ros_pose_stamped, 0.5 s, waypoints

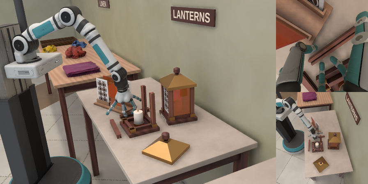R 643 3 37, 5 19 -98, 62 -78 -12, 50, tips 0 -33 147, 112 -37 129, 19 27 147, -20 27 147, -113 -37 129. Base. Camera 1069 -1438 730, -22 91 -36, 98 21 -7
pose: {position: {x: 0.6433, y: 0.0034, z: 0.0367}, orientation: {x: -0.942, y: -0.322, z: -0.055, w: 0.082}}
gripper: {position: 0.0501}
thumb: {thumb_x: 0.0000, thumb_y: -0.0328, thumb_z: 0.1466}
index: {index_x: 0.1125, index_y: -0.0367, index_z: 0.1291}
middle: {middle_x: 0.0194, middle_y: 0.0269, middle_z: 0.1466}
ring: {ring_x: -0.0197, ring_y: 0.0267, ring_z: 0.1468}
little: {little_x: -0.1130, little_y: -0.0367, little_z: 0.1291}
base: {forward: 0.0000, left: 0.0000, turn_left: 0.000}

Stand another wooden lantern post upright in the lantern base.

pose: {position: {x: 0.6434, y: 0.0022, z: 0.0187}, orientation: {x: -0.941, y: -0.325, z: -0.054, w: 0.081}}
gripper: {position: 0.0150}
thumb: {thumb_x: 0.0000, thumb_y: -0.0162, thumb_z: 0.1457}
index: {index_x: 0.1125, index_y: -0.0368, index_z: 0.1290}
middle: {middle_x: 0.0096, middle_y: 0.0132, middle_z: 0.1468}
ring: {ring_x: -0.0098, ring_y: 0.0133, ring_z: 0.1461}
little: {little_x: -0.1130, little_y: -0.0368, little_z: 0.1293}
base: {forward: 0.0001, left: -0.0002, turn_left: 0.000}
